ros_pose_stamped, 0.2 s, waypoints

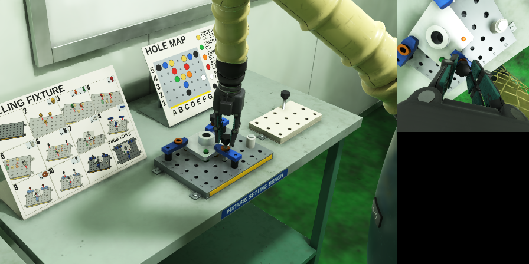R 498 -501 118, 0 -1 -100, -98 17 0, 30. Camera 488 776 913, 6 -85 -53, -100 -9 3
pose: {position: {x: 0.4981, y: -0.5007, z: 0.1185}, orientation: {x: 0.643, y: -0.766, z: 0.004, w: 0.002}}
gripper: {position: 0.0295}

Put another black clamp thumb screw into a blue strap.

pose: {position: {x: 0.4982, y: -0.5011, z: 0.1131}, orientation: {x: 0.643, y: -0.766, z: 0.003, w: 0.001}}
gripper: {position: 0.0006}
